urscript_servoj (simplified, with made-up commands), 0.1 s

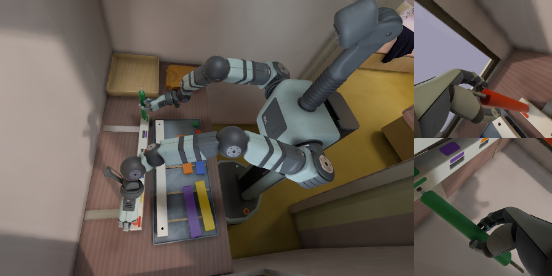R joints 108 -13 -28 99 -30 68 -80, 641 -258 960, 84 -47 -26, 49 87 -2, 22, tips 13 22 104, 19 57 105, 4 57 105, -9 36 47. L joints 108 -16 -19 48 27 -58 66, 658 267 1007, 0 0 -100, -17 -99 0, 45, tips 13 -10 104, 20 -68 105, 5 -68 105, -8 -33 55. Torso joints 780. Base. Camera 546 391 1727, -22 -49 -84, -98 11 19
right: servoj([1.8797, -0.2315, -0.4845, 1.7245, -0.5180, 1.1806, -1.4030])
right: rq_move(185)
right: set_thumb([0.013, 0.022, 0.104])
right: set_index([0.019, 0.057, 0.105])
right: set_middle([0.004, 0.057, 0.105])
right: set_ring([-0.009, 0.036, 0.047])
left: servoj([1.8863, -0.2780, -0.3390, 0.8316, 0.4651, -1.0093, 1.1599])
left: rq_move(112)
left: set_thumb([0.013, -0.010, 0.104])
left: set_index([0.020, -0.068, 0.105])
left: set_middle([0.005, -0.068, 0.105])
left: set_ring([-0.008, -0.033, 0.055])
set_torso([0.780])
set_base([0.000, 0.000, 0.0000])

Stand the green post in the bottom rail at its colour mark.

right: servoj([1.8694, -0.2298, -0.4914, 1.7128, -0.5252, 1.1704, -1.3994])
right: rq_move(232)
right: set_thumb([0.014, 0.046, 0.095])
right: set_index([0.018, 0.045, 0.102])
right: set_middle([0.004, 0.043, 0.100])
left: servoj([1.8867, -0.2781, -0.3386, 0.8325, 0.4652, -1.0086, 1.1600])
left: rq_move(111)
left: set_thumb([0.013, -0.011, 0.104])
left: set_middle([0.005, -0.069, 0.105])
left: set_ring([-0.008, -0.033, 0.056])
